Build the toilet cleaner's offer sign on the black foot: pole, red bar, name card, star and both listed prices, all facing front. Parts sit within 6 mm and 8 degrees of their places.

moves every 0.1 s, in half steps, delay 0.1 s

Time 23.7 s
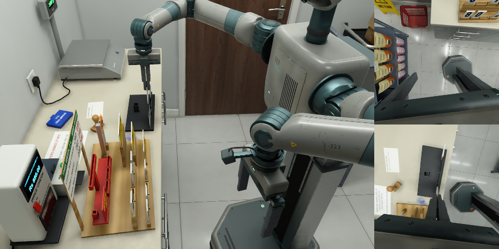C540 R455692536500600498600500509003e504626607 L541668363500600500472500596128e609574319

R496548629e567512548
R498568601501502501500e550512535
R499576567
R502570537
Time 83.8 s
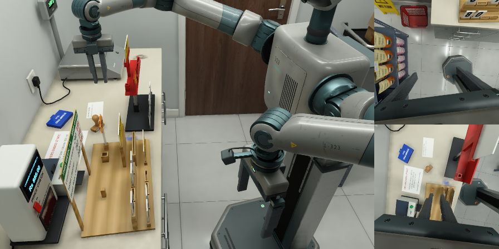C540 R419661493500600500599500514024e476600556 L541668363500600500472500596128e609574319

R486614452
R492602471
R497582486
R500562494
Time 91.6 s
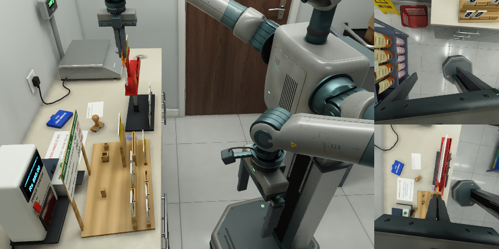C540 R438645518500600502600500507003e489593582 L541668363500600500472500596128e609574319

R503514503
R503516503
R501516501
R501516501
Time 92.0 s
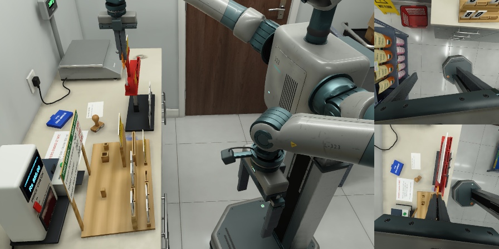C540 R438647518500600502600500507003e489595583 L541668363500600500472500596128e609574319

hold
R503506500
hold
hold
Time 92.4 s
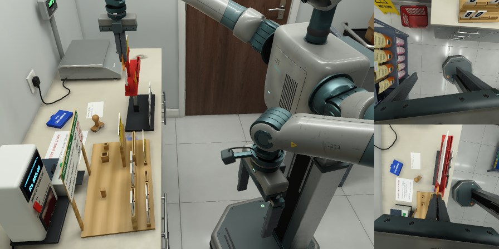C540 R438649518500600502600500507003e489596583 L541668363500600500472500596128e609574319

hold
R503500503500500500519
hold
hold
hold
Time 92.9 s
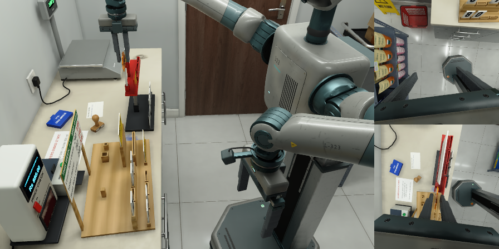C540 R438649518500600502600500507022e489596583 L541668363500600500472500596128e609574319

R503490500
R503470500
R501444499
R503420494
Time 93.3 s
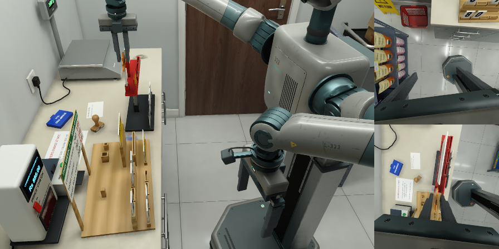C540 R438648518500600502600500507022e489595583 L541668363500600500472500596128e609574319

R505414480
R510436450e486460452
R515474419500498500500e477470442
R518518394e469486433
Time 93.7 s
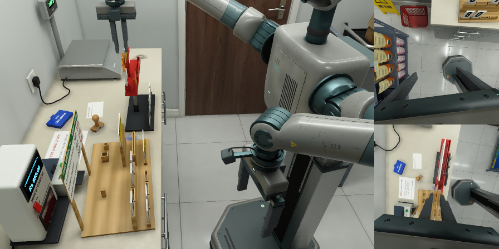C540 R438637515500600502600500507022e489590579 L541668363500600500472500596128e609574319

R519550382500496500500e461504430
R520568377e458514427
R521576376499496501500e457520423
R523578377497496500500e458522418
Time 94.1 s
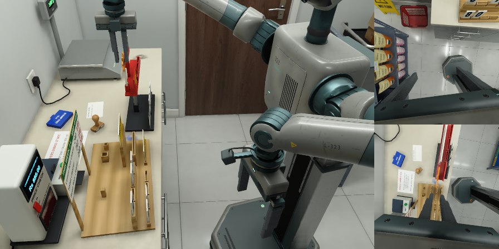C540 R441642498500600502600500508022e484589569 L541668363500600500472500596128e609574319

R523580377497496500500e459524414
R523580377
R523580377497496500500
R521580376
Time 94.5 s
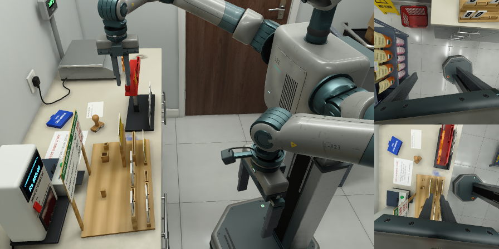C540 R444654479500600502599500510022e478592556 L541668363500600500472500596128e609574319

R521580376
R521580376497496500500
R521580379
R521580379e481540388
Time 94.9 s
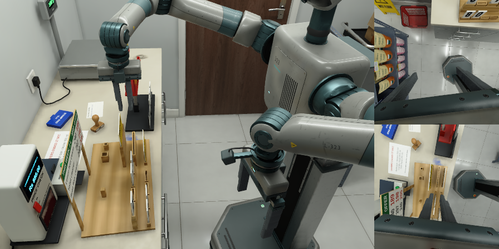C540 R447667460500600502599499512022e473597540 L541668363500600500472500596128e609574319

R521580379499496501500
R521580379
R520582386497496503500
R518586406
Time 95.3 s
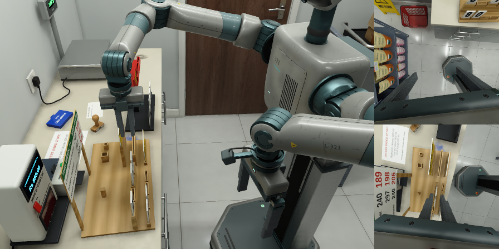C540 R450679441500600501599499513022e471603522 L541668363500600500472500596128e609574319

R512584430
R508574461
R503560481
R504540496
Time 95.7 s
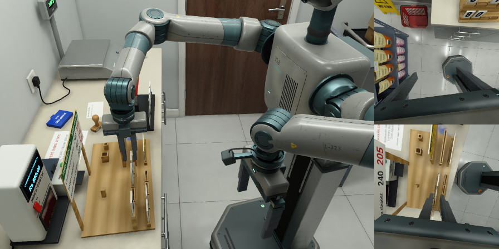C540 R453692428500600501599500514022e471611510 L541668363500600500472500596128e609574319

R503526500
hold
hold
hold
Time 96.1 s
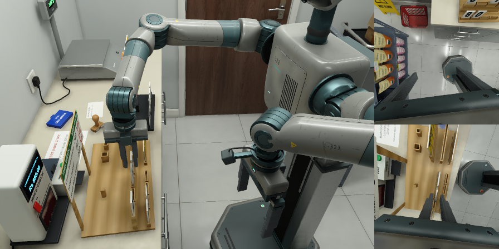C540 R453698427499600500599501515022e470615509 L541668363500600500472500596128e609574319

R503500503
hold
hold
R500514503499500499497
R500528503
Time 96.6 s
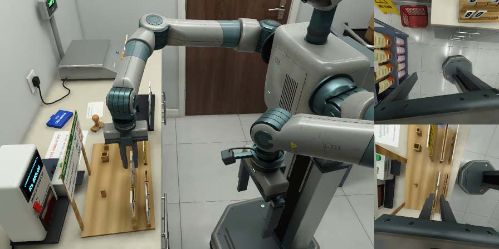C540 R453698427499600500599501515021e470615509 L541668363500600500472500596128e609574319

R500538503
R500540503499500499500
R500532503
R500524503
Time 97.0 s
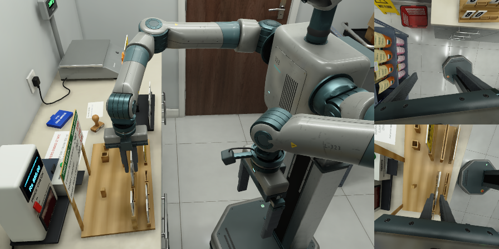C540 R453704427500600500599500515019e470618509 L541668363500600500472500596128e609574319

hold
hold
hold
hold
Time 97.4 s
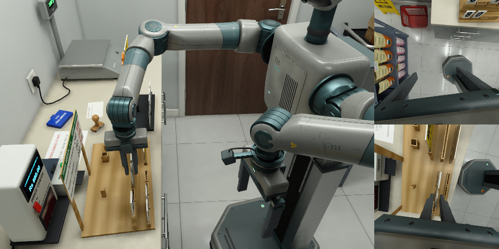C540 R452706427500600500599500515019e470620509 L541668363500600500472500596128e609574319

R503498503500500500481
hold
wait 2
R503494503
R503474503
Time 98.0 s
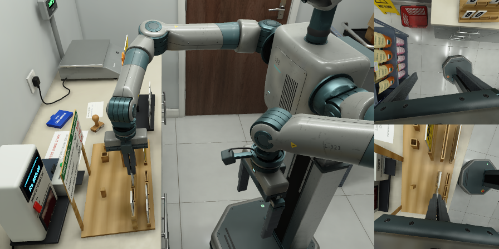C540 R453706427500600500599500514003e470620509 L541668363500600500472500596128e609574319

R503450503
R503422503
R502406504e506448500
R502394507e509436505
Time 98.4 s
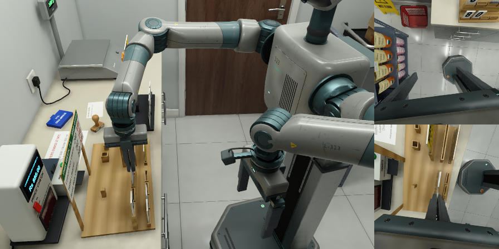C540 R453701427501600500599500515003e470617509 L541668363500600500472500596128e609574319

R502390513
R503386524
R503386535
R504388552
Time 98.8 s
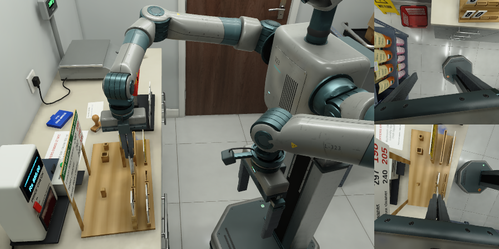C540 R453685428500600500599500515003e471607511 L541668363500600500472500596128e609574319

R506394571
R507402590501502501500
R508412607
R510426623503502500500
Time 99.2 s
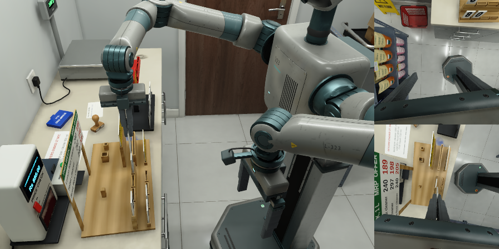C540 R453668437500600499599500514003e472598521 L541668363500600500472500596128e609574319

R509440635501504499500
R512448644e521478625
R511454648501504499500e527482628
R513454649503502500500e534482626
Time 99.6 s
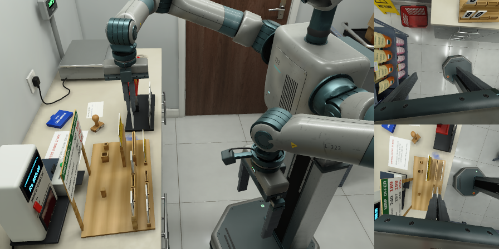C540 R453658456500600500599500513003e474593539 L541668363500600500472500596128e609574319

R513458649503502500500e538490624
R513456649503502500500e542494620
R513458649503504500500e546498618
R510456650e552502615
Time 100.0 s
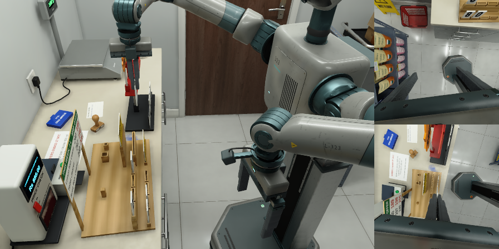C540 R455651479499600501599501511003e480590560 L541668363500600500472500596128e609574319

R510458650503504500500e555508612
R510458650e557510606
R508458648503504500500e560512601
R503460649e559514592
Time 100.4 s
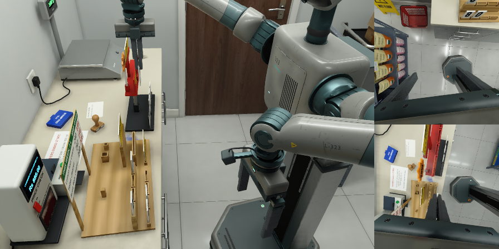C540 R455645501499600501600501510003e488591578 L541668363500600500472500596128e609574319

R494464649503504500500e558520585
R476472646e550520570
R460486639
R449520621503502500500
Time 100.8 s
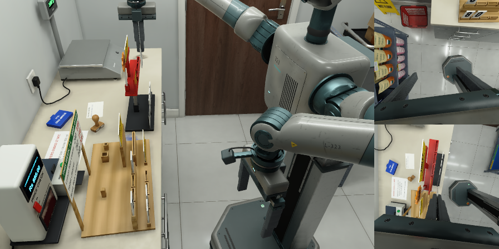C540 R454639524499600502600501508003e497594593 L541668363500600500472500596128e609574319

R448558601
R461588573
R474600547
R488590525
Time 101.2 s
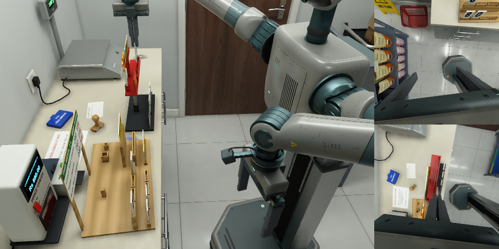C540 R446645541500600503600500507003e501600600 L541668363500600500472500596128e609574319

R496572513
R500548506
R501530501
R503516500
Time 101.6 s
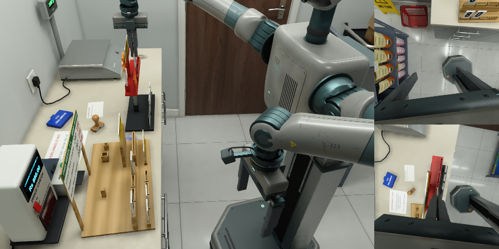C540 R444658544500600503600500507003e502606603 L541668363500600500472500596128e609574319

R503508500
hold
hold
hold
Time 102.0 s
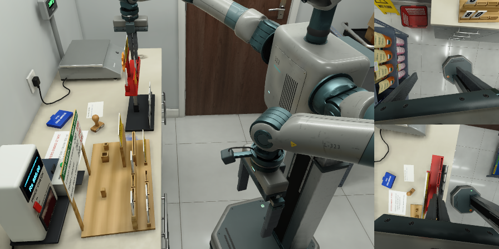C540 R444660544499600503600500507003e502607603 L541668363500600500472500596128e609574319

hold
hold
R503496497
hold
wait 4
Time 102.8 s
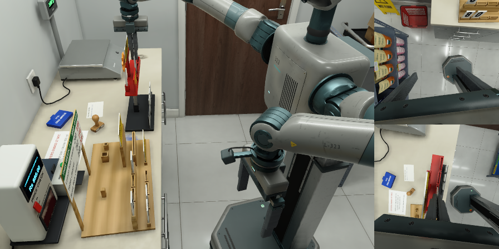C540 R444660544499600503600500507003e502607603 L541668363500600500472500596128e609574319

R503502500
R504506501501502499500
R504510501
R503510503e497498497
R501512501500500500500e499498499
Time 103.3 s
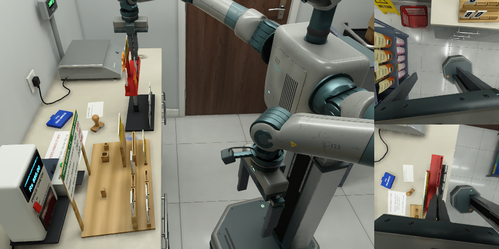C540 R444661544500600504600500506003e502607603 L541668363500600500472500596128e609574319

R501512501
R503514500
R504514501
R503514500
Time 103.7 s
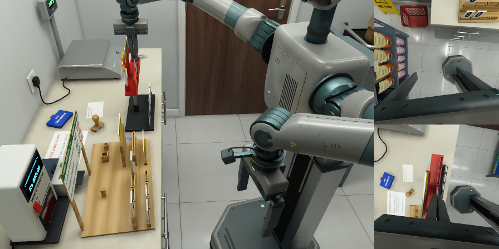C540 R444664544500600504600500506003e502607603 L541668363500600500472500596128e609574319

R503514500
R503514500
R501514501
R501514501
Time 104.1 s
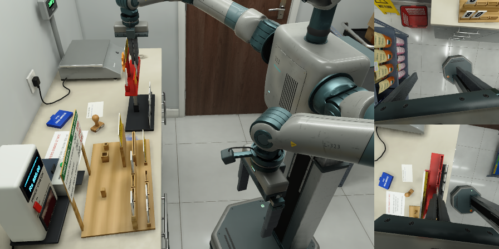C540 R444666544500600504600500507003e502608603 L541668363500600500472500596128e609574319

R501512501
hold
hold
hold
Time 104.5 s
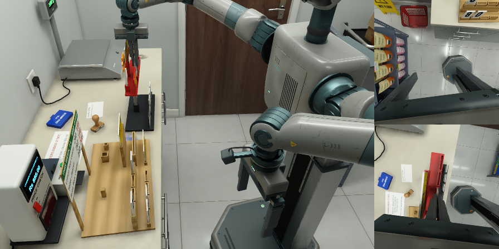C540 R444668544500600503600500507003e502609603 L541668363500600500472500596128e609574319

hold
R503500500500500500517
hold
hold
hold
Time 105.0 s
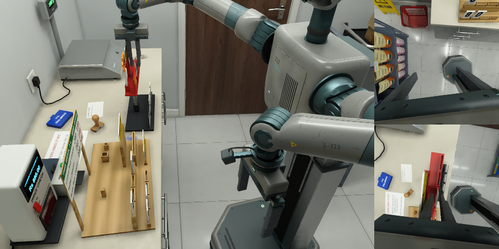C540 R444668544500600503600500507020e502609603 L541668363500600500472500596128e609574319

R503488500
R503466500
R505440494
R512418484
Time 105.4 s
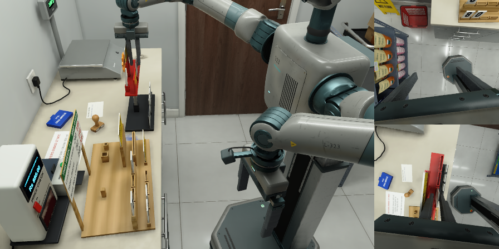C540 R444666544500600503600500507020e502609603 L541668363500600500472500596128e609574319

R525418463
R545438433500498500500e486460474
R557468405
R557498381499496499500
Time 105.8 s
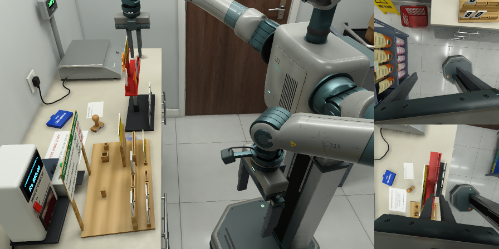C540 R448655538500600503600500507020e501604601 L541668363500600500472500596128e609574319

R545520371
R529538364497496500500
R516548363e435494417
R505554364497496500500e433494407
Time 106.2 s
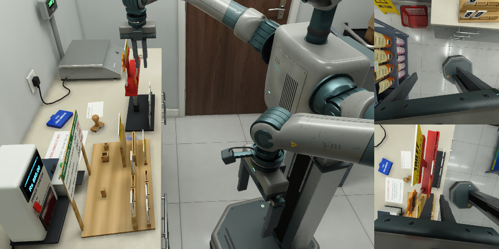C540 R454658518500600503600500509020e495600593 L541668363500600500472500596128e609574319

R499556364
R494558364497496500500
R492560366
R492560366497496500500
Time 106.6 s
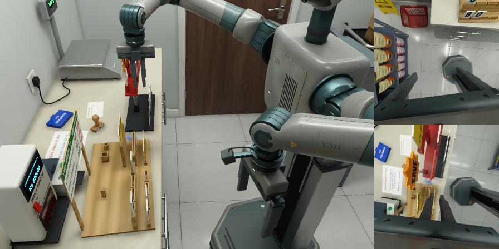C540 R454667497500600503599500510020e485600578 L541668363500600500472500596128e609574319

R492558366
R492558366497496500500e449522378
R492558366e456522379
R492560366496496502500e462526376
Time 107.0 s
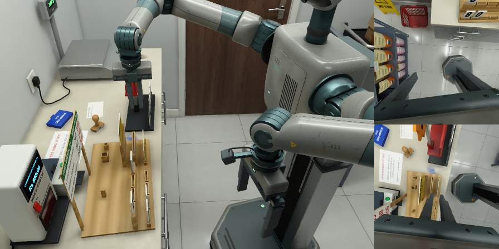C540 R453676477500600502599499512020e476603560 L541668363500600500472500596128e609574319

R492560366
R491558367
R491558376497498500500
R492558390497498500500
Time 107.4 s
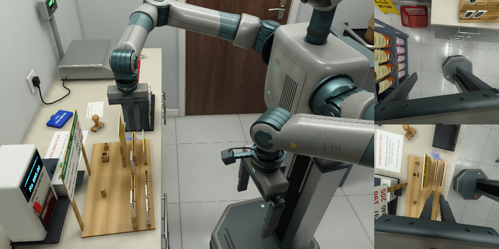C540 R452685456500600501599500514020e471607540 L541668363500600500472500596128e609574319

R495558414
R498552446
R499544472497498503500
R501532490
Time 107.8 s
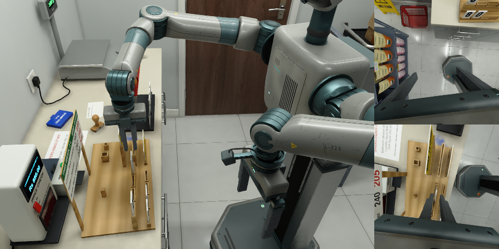C540 R451694442501600501599499514020e469613525 L541668363500600500472500596128e609574319

R501522499
hold
hold
hold
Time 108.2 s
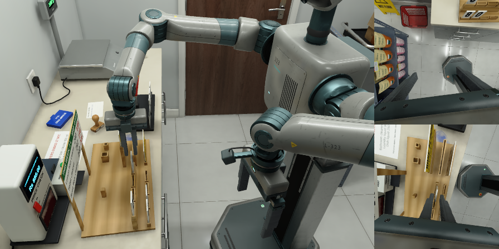C540 R451698441500600500599500515020e469616524 L541668363500600500472500596128e609574319

hold
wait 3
R502498504
R502498507
hold
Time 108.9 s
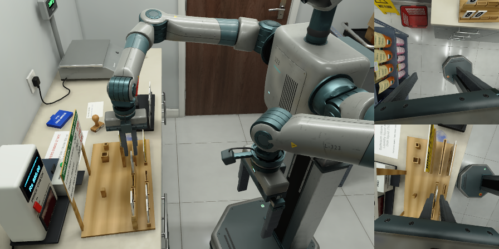C540 R451698441500600500599500515020e469616524 L541668363500600500472500596128e609574319

hold
hold
hold
R500514503
R499528501
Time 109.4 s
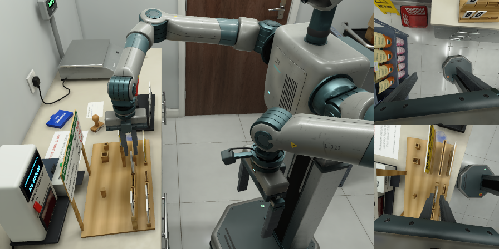C540 R451698442500600500599500515020e469616524 L541668363500600500472500596128e609574319

R499540501
R499538501
R500530503
R500522503
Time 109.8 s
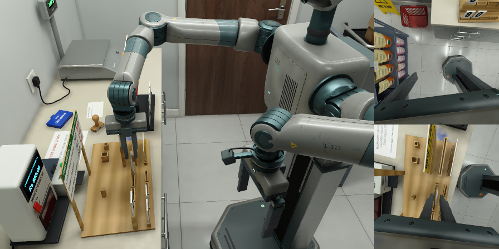C540 R450703442500600500599500515020e468619524 L541668363500600500472500596128e609574319

hold
R503506503
hold
hold
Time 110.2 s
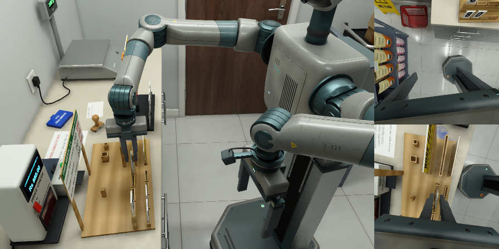C540 R450706442500600500599500515020e468621523 L541668363500600500472500596128e609574319

hold
R500498503500500500480
hold
hold
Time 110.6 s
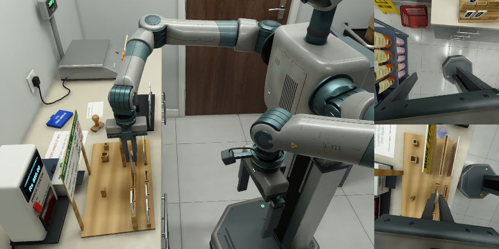C540 R450706442500600500599500515003e468621523 L541668363500600500472500596128e609574319

hold
R503494503
R503474503
R503448503e503466500
R502422507
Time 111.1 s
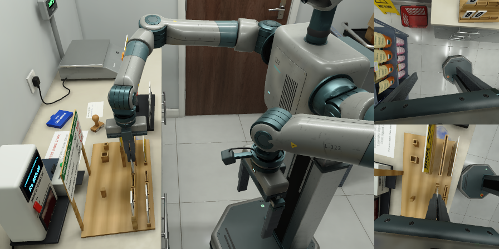C540 R450706442500600500599500515003e468620523 L541668363500600500472500596128e609574319

R502402513
R503390524
R505386537501502499500
R505388556
